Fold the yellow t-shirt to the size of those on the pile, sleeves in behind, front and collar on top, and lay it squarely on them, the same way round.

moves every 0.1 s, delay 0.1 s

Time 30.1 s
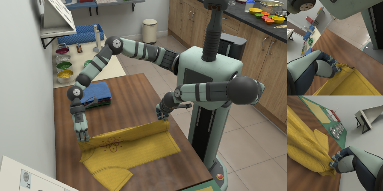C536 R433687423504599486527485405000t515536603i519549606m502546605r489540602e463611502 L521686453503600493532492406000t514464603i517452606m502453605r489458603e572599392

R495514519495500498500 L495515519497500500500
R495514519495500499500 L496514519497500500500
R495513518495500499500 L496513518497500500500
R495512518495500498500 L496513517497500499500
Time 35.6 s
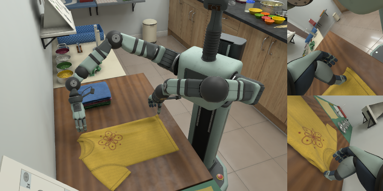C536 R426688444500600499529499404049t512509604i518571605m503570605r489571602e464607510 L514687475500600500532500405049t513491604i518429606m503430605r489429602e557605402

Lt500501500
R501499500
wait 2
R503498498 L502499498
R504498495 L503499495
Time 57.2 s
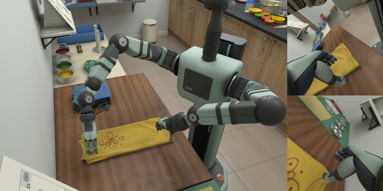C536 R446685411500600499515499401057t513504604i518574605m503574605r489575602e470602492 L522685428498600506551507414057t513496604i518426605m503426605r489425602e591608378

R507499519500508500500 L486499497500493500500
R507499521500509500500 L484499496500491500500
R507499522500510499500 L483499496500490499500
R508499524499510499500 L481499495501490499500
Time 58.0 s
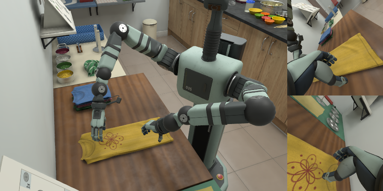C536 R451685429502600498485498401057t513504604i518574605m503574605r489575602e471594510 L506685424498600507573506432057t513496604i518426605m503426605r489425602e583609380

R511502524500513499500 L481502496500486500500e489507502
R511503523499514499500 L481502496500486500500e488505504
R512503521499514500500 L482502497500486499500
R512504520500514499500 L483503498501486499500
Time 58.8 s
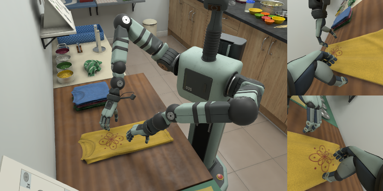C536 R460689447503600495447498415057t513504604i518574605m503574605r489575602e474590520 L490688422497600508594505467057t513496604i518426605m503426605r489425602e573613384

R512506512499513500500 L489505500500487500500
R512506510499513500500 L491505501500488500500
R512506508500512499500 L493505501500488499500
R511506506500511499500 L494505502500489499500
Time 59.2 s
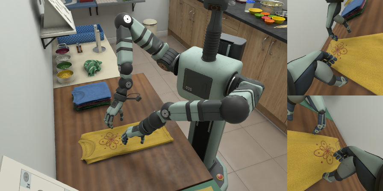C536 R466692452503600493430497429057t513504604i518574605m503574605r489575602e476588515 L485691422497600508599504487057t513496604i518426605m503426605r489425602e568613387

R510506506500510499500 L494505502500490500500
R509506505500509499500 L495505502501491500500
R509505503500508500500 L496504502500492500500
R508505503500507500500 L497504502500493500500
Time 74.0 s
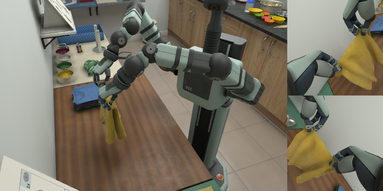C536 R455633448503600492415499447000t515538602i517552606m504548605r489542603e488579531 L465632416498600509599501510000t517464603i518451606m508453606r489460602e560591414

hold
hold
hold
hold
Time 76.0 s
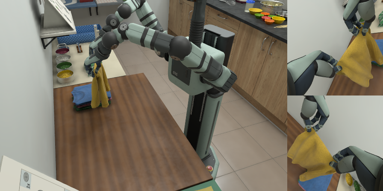C536 R437633527501600491403498476000t515538602i517551606m504549605r489542603e494579596 L437632494501600509598501479000t517464603i518451606m507453606r489460602e527591463

B477454440
B481462451
B486472463
B492483477
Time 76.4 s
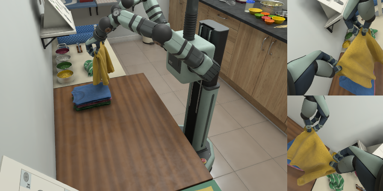C536 R437633564499600491401498490000t515538602i517551606m504549605r489542603e504579625 L432632531502600508594501466000t518463603i517451606m507454606r489460602e517591489

hold
hold
hold
hold
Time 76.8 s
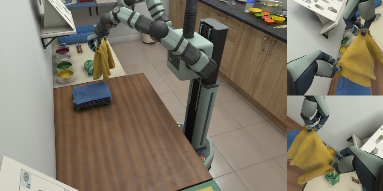C536 R438633569499600492400498492000t514538602i517551606m504549605r489542603e506579628 L432632536502600509593501463000t518463603i517451606m507454606r489460602e516591491

hold
hold
hold
hold
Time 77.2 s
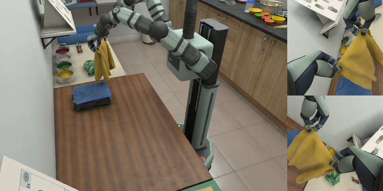C536 R438633570499600491400498492000t514538602i517551606m504549605r489542603e506579629 L432632538502600508593501463000t518463603i517451606m507454606r489460602e516591492

hold
L502499500
L502499501
R502499501
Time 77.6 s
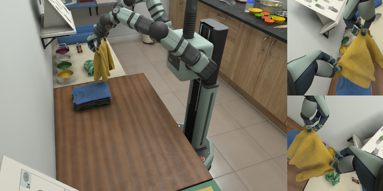C536 R438633570499600491400498492000t514538602i517551606m504549605r489542603e506579628 L432632537502600509593501463000t518463603i517451606m507454606r489460602e516591492

hold
hold
hold
hold
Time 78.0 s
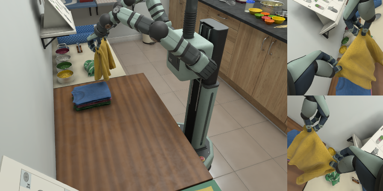C536 R438633570499600491400498492000t514538602i517551606m504549605r489542603e506579628 L432632537502600509593501463000t518463603i517451606m507454606r489460602e516591492

hold
hold
hold
hold
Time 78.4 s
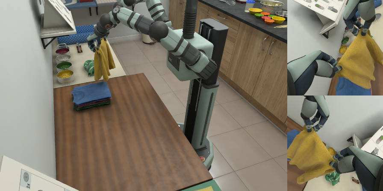C536 R438633570499600491400498492000t514538602i517551606m504549605r489542603e506579628 L432632537502600509593501463000t518463603i517451606m507454606r489460602e516591492

hold
hold
hold
hold
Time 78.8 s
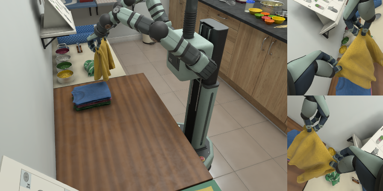C536 R438633570499600491400498492000t514538602i517551606m504549605r489542603e506579628 L432632537502600509593501463000t518463603i517451606m507454606r489460602e516591492

hold
hold
hold
hold
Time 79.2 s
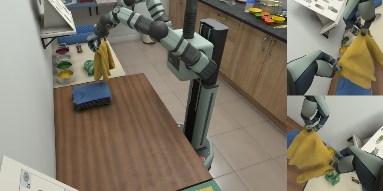C536 R438633570499600491400498492000t514538602i517551606m504549605r489542603e506579628 L432632537502600509593501463000t518463603i517451606m507454606r489460602e516591492

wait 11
R500499499 L502500498
R499499498e493503499 L501500497500499501500
R497499496501499501500e490504498 L500499495
R495499494500498501500e490504497 L498499493500499501500
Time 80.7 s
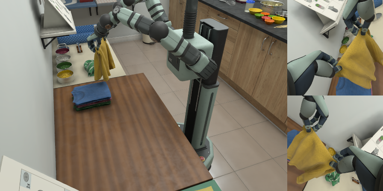C536 R437633569499600492400498492000t514538602i517551606m504549605r489542603e504580628 L432632536501600509593502464000t518463603i517451606m507454606r489460602e516591491

R494498492500498501500e490503495 L496499491500498501500
R493498490500498501500e488504493 L495499490501497502500
R490498488500497502500e487504492 L494499488501497502500
R488499487500496502500e487503491 L493499486500497502500
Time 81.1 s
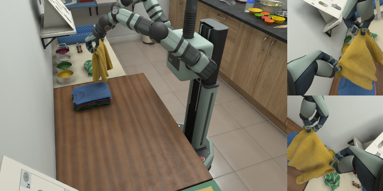C536 R433633565497600491401496488000t515538602i517551606m504549605r489542603e499582626 L429632532499600509594504467000t518463603i517451606m507454606r489460602e515592489

R487499486500496502500e489501488 L492498485500496502500
R486498485500496503500e490501486 L491498485500496502500
R485498484500496503500e489501485 L490498483500495503500
R484498483500495503500 L490499482500495503500
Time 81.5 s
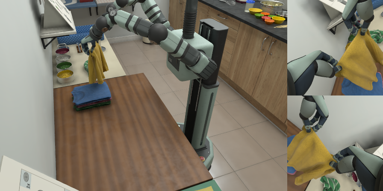C536 R426632559495599492402493482000t515538602i517551606m504549605r489542603e495582621 L424631526495599509596507473000t517463603i517451606m507454606r489460602e515593489

R483499481500495503500 L489499481500495503500
R482499481500495504500 L488499481500495504500
R482499481500495504500 L488499481500495504500
R482499481500495504500 L488499481500494504500
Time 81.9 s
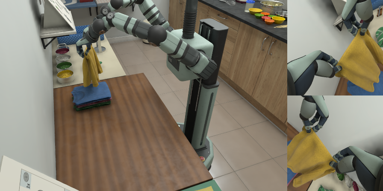C536 R418632551491599491404489474000t515538602i517551606m504549605r489542603e491582614 L418631518490599508597512481000t517463603i517451606m507454606r489460602e513594487

R482499481500494505500 L489500481500494505500
R481499481499494505500 L488500481500495505500
R482499481499495505500 L488500481500495505500
R482500482499495505500 L489500483499495505500
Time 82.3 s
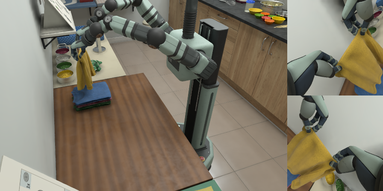C536 R409632543485598490407483467000t515538602i517552606m504549605r489542603e487584607 L412631510483598507598518489000t517463603i517451606m507453606r489460602e512596486

R483500483499495506500 L489500483499495505500
R484500483499495506500 L489501484499495506500
R484501484499495506500 L490501485499495506500
R485501485499496506500 L491501485499495506500
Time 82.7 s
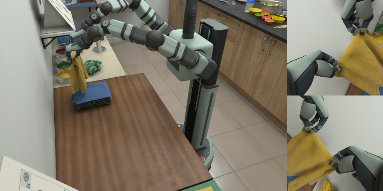C536 R400633535477596487412474459000t515539602i517552606m504549605r489542603e483587602 L406632502474596504596527496000t517463603i517451606m507453606r489460602e511599484

R486501486499496506500 L491501486499496505500
R487500486499496506500 L492501488499496505500
R488501487498496505500 L493501489499496506500
R489501489498497505500 L494502489499497506500
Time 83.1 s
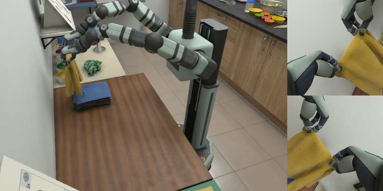C536 R394634530472595484417467456000t515539602i517552606m504549605r489542603e480590598 L402633498467594501594533501000t517463603i517451606m507453606r489460602e510600483

R490501490498497506500 L494502490499497505500
R491501491499497506500 L495502492498497505500
R492501492499497505500m500487494 L495501494498497505500
R493501493498498504500 L496501494499498505500
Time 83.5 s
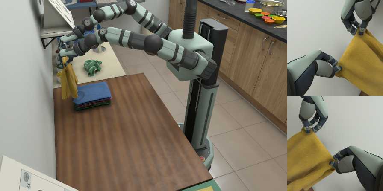C536 R389635526465592481421460453000t515539602i517552606m503549605r489542603e477593596 L398634494460592497592540504000t517463603i517451606m507453606r489460602e509602482

R494501494498498504500 L497501494499498504500
R495501494499498504500t503528482i499474488 L498502494499498504500
R496501495499499504500 L498501496499498504500
R497501496499499503500 L499501496499499503500
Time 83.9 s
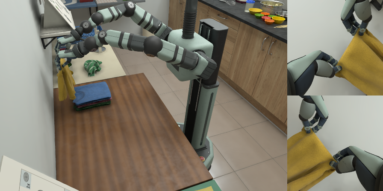C536 R386635523461589478425455452000t515539602i517552606m501548605r489542603e476595595 L396634492455589494589545506000t517463603i517451606m508453606r489460602e509603480

R498501498499499502500r500499500 L500500497499499502500
R499500498499499502500 L500500498500499502500
L500500499
R501500499 L501500499500500501500
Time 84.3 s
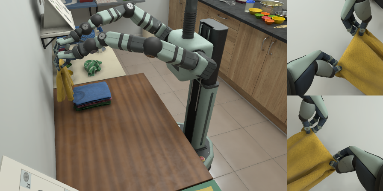C536 R385636522459588477427453451000t515539602i518552606m501548606r489541603e475596594 L395635491453588494588547507000t517463603i517451606m508453606r489460602e509604480

R501499499
hold
hold
hold
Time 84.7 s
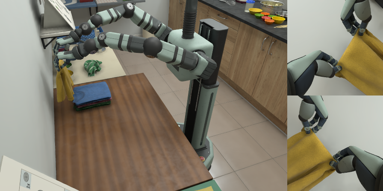C536 R385636522459588477427453451000t515539602i518552606m501548606r489541603e475597594 L395635491453588493588548507000t517463603i517451606m508453606r489460602e509604480

hold
Rm503487494
R502499501 L503499500
hold
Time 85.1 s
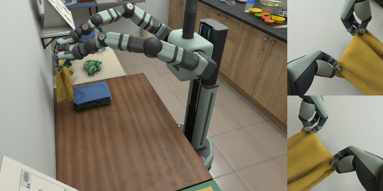C536 R385636522459588477427453451000t516539602i518552606m504548606r489541603e475597594 L395635491453588493588548507000t517463603i517451606m508453606r489460602e509604480

Rm500487493
hold
hold
hold
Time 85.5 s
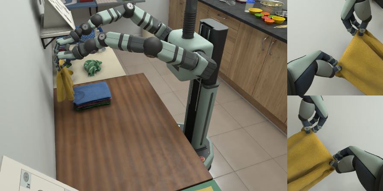C536 R385636522459588477427453451000t516539602i518552606m505548606r489541603e475597594 L395635491453588493588548507000t517463603i517451606m508453606r489460602e509604480

hold
hold
hold
hold
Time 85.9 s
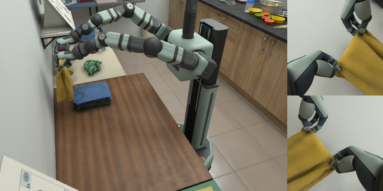C536 R385636522459588477427453451000t516539602i518552606m505548606r489541603e475597594 L395635491453588493588548507000t517463603i517451606m508453606r489460602e509604480

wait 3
L503500499
R502500500
R502501500 L502501499
R502503500 L502503499
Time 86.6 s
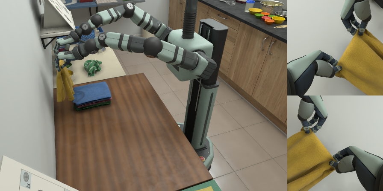C536 R385636522459588477427453451000t516539602i518552606m505548606r489541603e475597595 L395635491453588493588548507000t517463603i517451606m508453606r489460602e509604479

R501504500 L502505499
R501505500 L502505500
R502506500 L502506500
R502507500 L502507500
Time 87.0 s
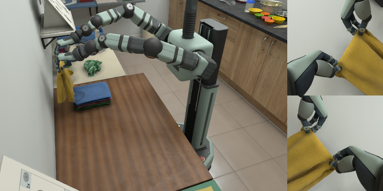C536 R385639522459588477427453451000t516539602i518552606m505548606r489541603e474597595 L395638491453588493588548507000t517463603i517451606m508453606r489460602e509604479

R502507500 L502508499
R502508500 L502508499
R503509501 L504509500
R506509501 L507509501
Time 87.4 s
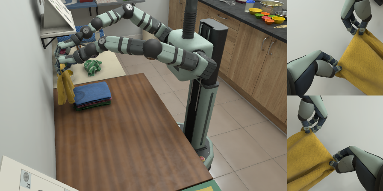C536 R385642522459588477427453451000t516539602i518552606m505548606r489541603e474599595 L395641491453588493588548507000t517463603i517451606m508453606r489460602e509605477

R509507502 L510508502e501502492
R512505503 L512505503e502501491
R514503504 L515504504e504498491
R516502505500500501500 L516502505e505496491
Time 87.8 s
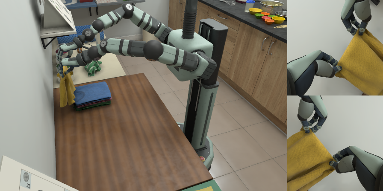C536 R389646524459588477427453451000t516539602i518552606m505548606r489541603e474598599 L400645492453588493588548507000t517463603i517451606m508453606r489460602e511604473

R517501506 L517501504500500501500
R518501505500500501500 L518501505
R518502505500500501500 L518502505499500501500
R518503506500500501500 L518503505
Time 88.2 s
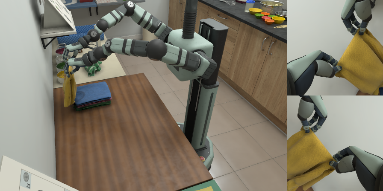C536 R395646526457587476427451451000t516539602i518552606m505548606r489541603e476595604 L406645494452587493587549506000t517463603i517451606m508453606r489460602e514601469

R518504506499500501500 L519504505500500501500
R518505506499500502500 L519505506500500502500
R518507506 L519507506
R519508505500500502500e501504511 L519508506499500502500
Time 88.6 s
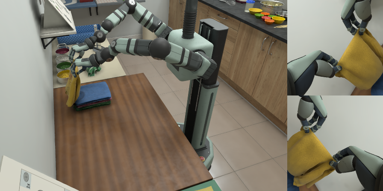C536 R402649528455586476429449452000t516539602i518552606m505548606r489541603e478594609 L413648497450586492586551506000t517463603i517451606m508453606r489460602e517599466

R519509506e500505511 L518508505
R518509506499500502500e500504510 L518509505499500502500
R517509505 L518509505
R517510505500500502500 L518511505500500501500
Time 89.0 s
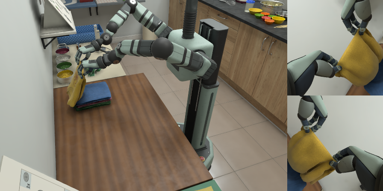C536 R410653531453585475430447452000t516539602i518552606m505548606r489541603e479596614 L420652499447585491584553505000t517463603i517451606m508453606r489460602e518598464

R517511505 L517512505500500502500
R517512505499500501500 L516512505
R516513505499500502500 L516513504499500501500
R515514505 L516514504499500501500e496507498
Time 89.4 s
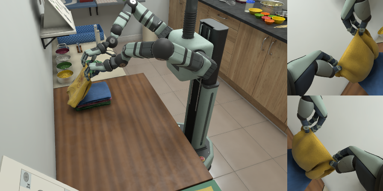C536 R417658533451583474431445453000t516539602i518552606m505548606r489541603e479597617 L427657502445583491583555505000t517463603i517451606m508453606r489460602e518599463

R515514504500499501500 L515514505499500502500
R514514504499500501500 L515514504
R514514504499500502500 L515514504500500501500
R514513504 L514513504500499501500
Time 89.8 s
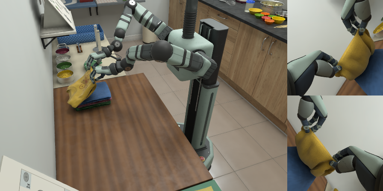C536 R422664535450582473432443453000t516539602i518552606m505548606r489541603e478600620 L433663503444582490582557504000t517463603i517451606m508453606r489460602e517601463

R513513504500500501500 L513513504499499501500
R512513504500500501500 L512513504499500502500
R511513503499500502500 L512513503
R511513503 L512513503500500501500
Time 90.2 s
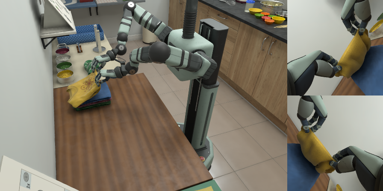C536 R427670537448581473433442453000t516539602i518552606m505548606r489541603e476604621 L438669505442581489581559504000t517463603i517451606m508453606r489460602e514604465

R510512503500500501500 L511512503500500501500
R510511503500500501500 L510512503
R509511502 L509511502499500501500
R508511502499500501500 L509511502
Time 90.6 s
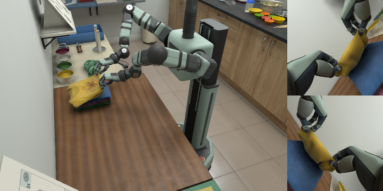C536 R431675538447580473434441454000t516539602i518552606m505548606r489541603e475608622 L441674507441580489580559504000t517463603i517451606m508453606r489460602e512607466

R508510501 L509511502500500501500
R507510501500500501500 L508510502
R506509501 L507508502500500501500
R506508501500500501500 L506508502
